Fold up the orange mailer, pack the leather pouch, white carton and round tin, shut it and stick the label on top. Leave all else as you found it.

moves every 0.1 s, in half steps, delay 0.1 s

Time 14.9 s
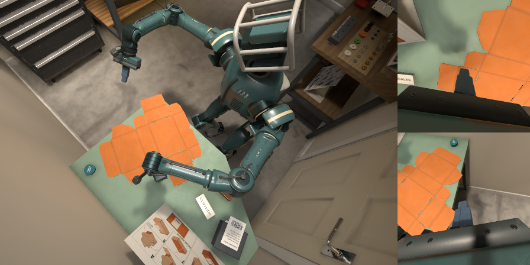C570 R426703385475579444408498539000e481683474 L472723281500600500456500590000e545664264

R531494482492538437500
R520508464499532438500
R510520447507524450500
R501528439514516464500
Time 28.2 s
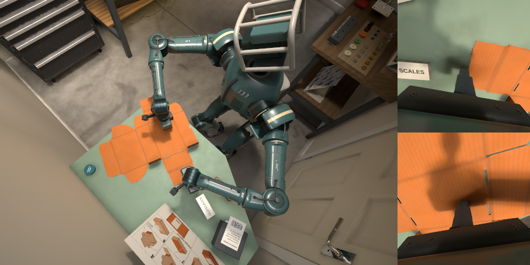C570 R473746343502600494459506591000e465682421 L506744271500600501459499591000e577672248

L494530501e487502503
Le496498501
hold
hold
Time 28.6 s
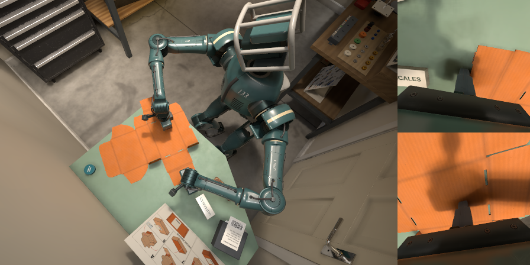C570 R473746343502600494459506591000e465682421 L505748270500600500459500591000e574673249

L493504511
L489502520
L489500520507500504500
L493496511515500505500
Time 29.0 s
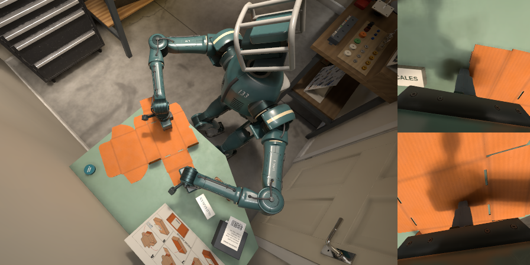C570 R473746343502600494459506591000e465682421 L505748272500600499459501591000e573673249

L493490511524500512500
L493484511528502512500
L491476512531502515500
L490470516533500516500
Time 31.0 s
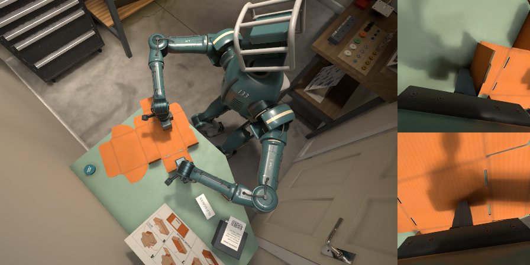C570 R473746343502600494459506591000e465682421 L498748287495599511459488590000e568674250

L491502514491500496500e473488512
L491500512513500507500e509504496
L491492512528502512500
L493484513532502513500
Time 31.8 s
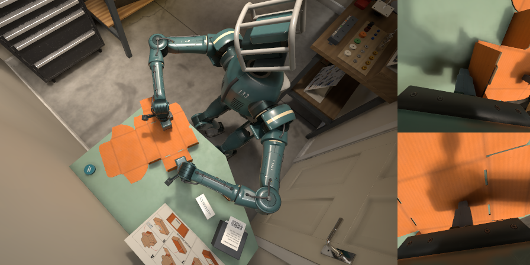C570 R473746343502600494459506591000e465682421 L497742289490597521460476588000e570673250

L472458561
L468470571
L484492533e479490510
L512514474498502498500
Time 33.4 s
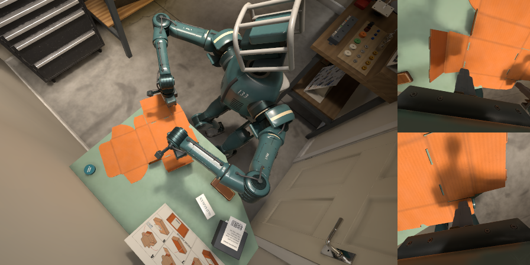C570 R477740376500600499458501591000e468678449 L490720308497600506459493591000e555657260

R509532549 L474578570
R507538516 L476580562e443532536
R502528498 L483582541e457530527
R500512498 L489580520
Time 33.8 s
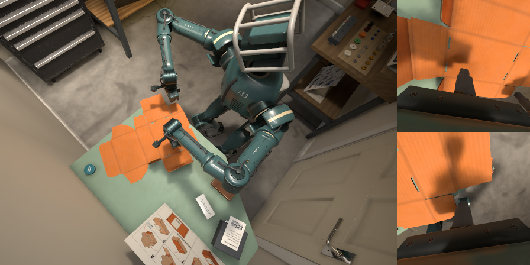C570 R479747385500600500458500591000e472679459 L485736321497600506459493591000e542663268

L497568505
L500550502
L500528500
hold
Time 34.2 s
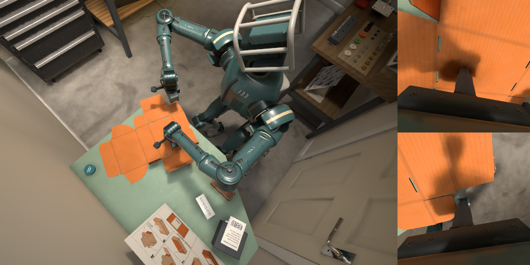C570 R479747385499600500458500591000e472680458 L484747323496600506459493591000e538669270

hold
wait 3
R498502498
hold
hold
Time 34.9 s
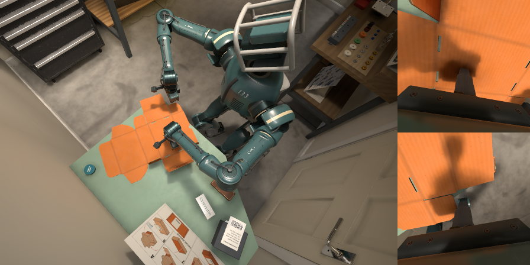C570 R479747385499600500458500591000e471680458 L484747323496600506459493591000e538669270

R498500500
hold
R501500494 L500520500
R506500483 L500524500
R507500479495500497500 L500526500
R503498486485500493500
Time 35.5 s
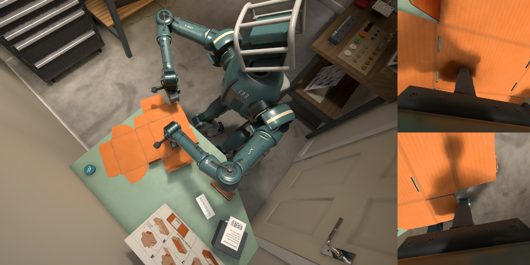C570 R480747383499600500458500591000e471680457 L484747323496600506459493591000e538669270

R503494488474500488500 L500528500
R503490488469498485500
R503482488471498485500
R503474488480500489500
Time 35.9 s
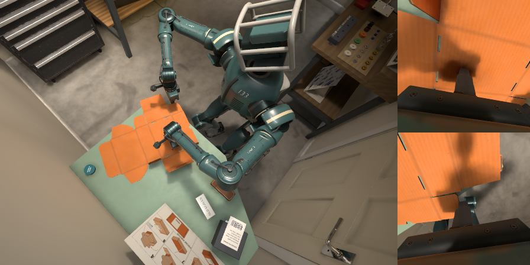C570 R480746382506599487459514590000e474682464 L484747323496600506460493591000e538669270

R506470483489500495500
R507468477
R511470470
R515474460
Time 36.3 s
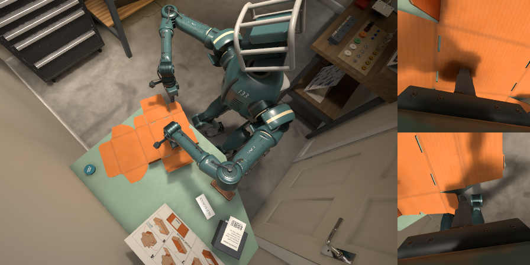C570 R481740381510597478460524588000e476681467 L484747323496600506460493591000e538669270

R521484451500500500500
R522488449506500501500
R522496446511500505500e467478417
R523506444515500507500
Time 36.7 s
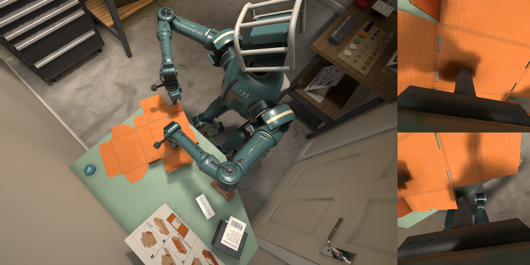C570 R485735372509597480460522589000e471679458 L484747323496600506460493591000e538670270

R520520447517500508500
R518532455517500506500
R512538466517500508500
R507538479517500508500
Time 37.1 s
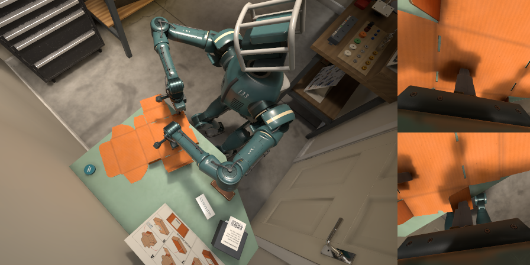C570 R490738361504600491459510591000e466676438 L484747323496600506460493591000e538670270

R503530488513500505500
R499520494
R498502500498500500500
R494480507489500495500
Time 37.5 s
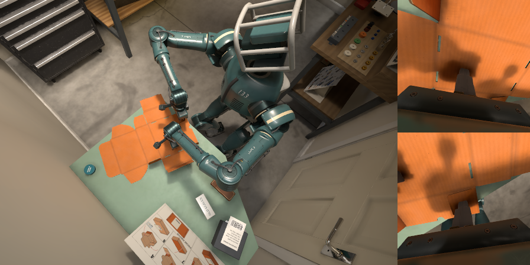C570 R491744358500600501458499591000e465677428 L484747323496600506460493591000e538670270

R490464516483500492500
R484462527483500492500
R479468538483500492500
R475478548484500490500
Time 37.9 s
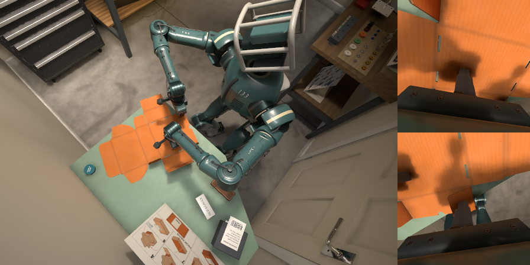C570 R490738362504600491459510591000e466676438 L484747323496600506460493591000e538670270

R475490550486500491500
R475500546
R459504530500498500500
R427506504507500504500e499494496
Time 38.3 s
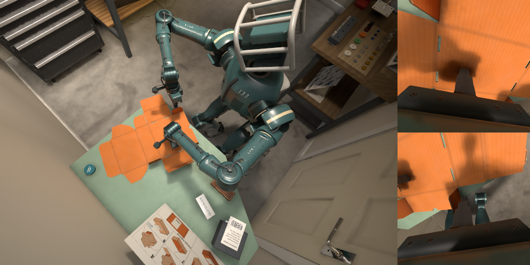C570 R485735372509598481459521589000e471678456 L484747323496600506460493591000e538670270

R401506486511500505500e488492471
R392506480511500505500e485490458
R392506480511500505500
R394506480511500505500
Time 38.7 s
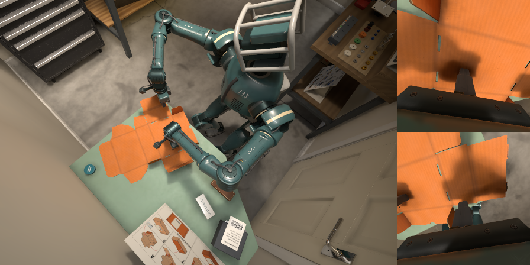C570 R468736371506599487459515590000e469677453 L484747323496600506460493591000e538670270

R394510480511500505500
R394518480511500507500
R402526482511500507500
R416534483511500507500
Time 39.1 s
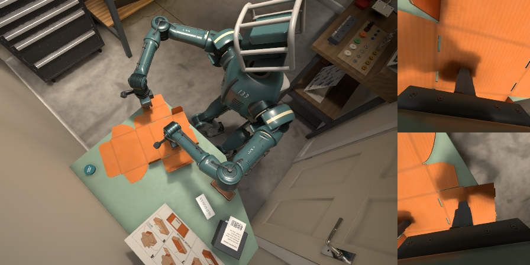C570 R446738367503600495458506591000e466678441 L484747323496600506459493591000e538670270

R442542485509500504500e495512450
R470546487e497512467
R492538492
R499522496500500502500
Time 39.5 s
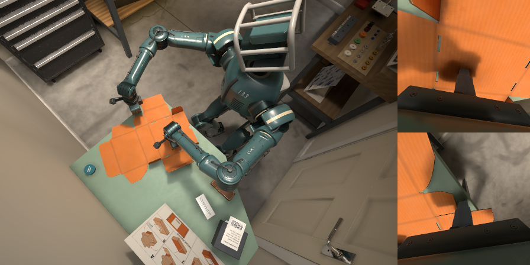C570 R434745364501600500458500591000e465680431 L484747323496600506459493591000e538670270

hold
R498506498
hold
R500506492
R505504479
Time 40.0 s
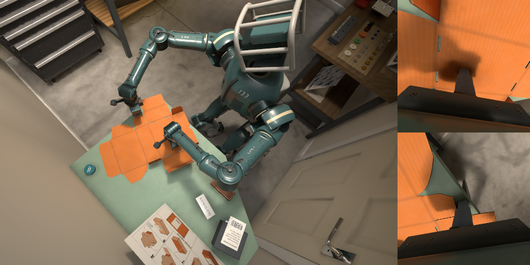C570 R434747364500600500458499591000e465681431 L484747323496600506459493591000e538670270

R508502473495502497500 L500526500
R504500482483502492500
R502496490474500488500
R504492491469498485500
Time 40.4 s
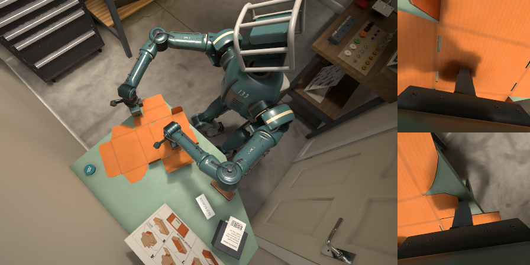C570 R434747361503600494459507591000e465682431 L484747323496600506459493591000e538670270

R505484489472500488500
R505476487479500491500
R508472481
R510470476495498497500
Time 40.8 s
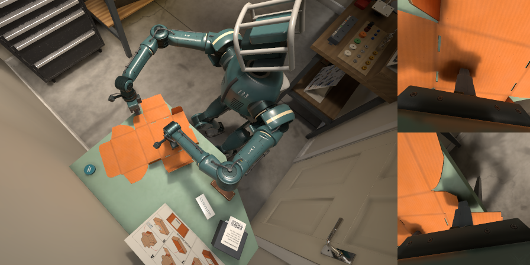C570 R435743361509597478460524589000e466684438 L484747323496600506459493591000e538670270

R513470468
R517474459
R524484450500500500500e497486467
R524492446508500502500e497484450
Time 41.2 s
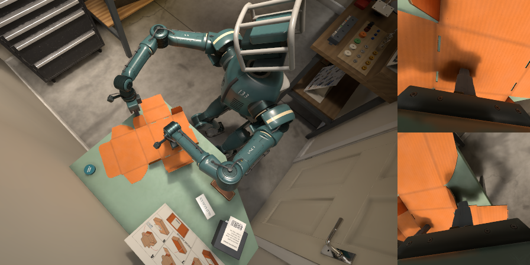C570 R437736355510597477460525588000e465682435 L484747323496600506459493591000e538670270

R524498446511500505500e499486442
R523506444515500507500e501490433
R520520447517500508500e504492427
R518534455519500508500
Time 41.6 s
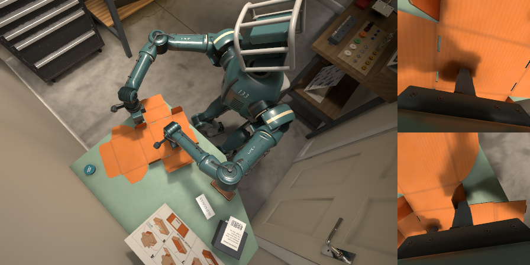C570 R443736344506599486459515590000e465679424 L484747323496600506459493591000e538669270

R514540466517500508500
R507538477517500508500
R503532488513500505500
R499522494
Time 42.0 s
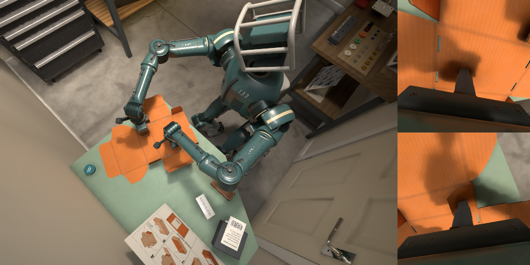C570 R445743337500600499458501591000e467679411 L484747323496600506459493591000e538669270

R496504501498500500500
R494482507491500496500
R490466518485500493500
R486460528482500490500
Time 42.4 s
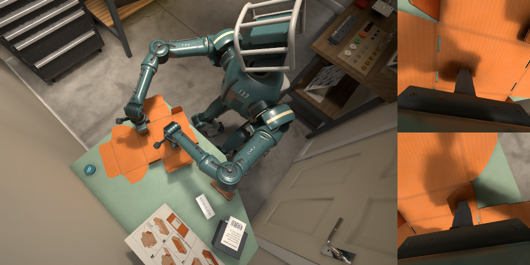C570 R445742338501600496459504591000e467680410 L484747323496600506459493591000e538669270

R479468538481500492500
R475478546481500492500
R475490550487500493500
R477500546e500498545
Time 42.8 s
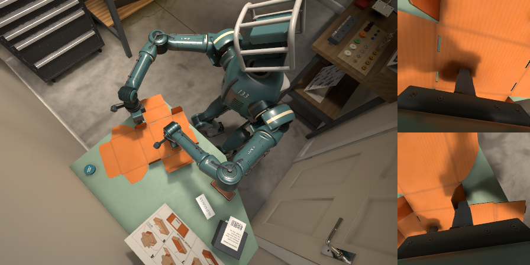C570 R441735347507598483459519589000e465679424 L484747323496600506459493591000e538669270

R487506557502500498500e502496548
R500508582508500502500e507494571
R511508605511500505500e511492587
R516508612513500507500e518488592
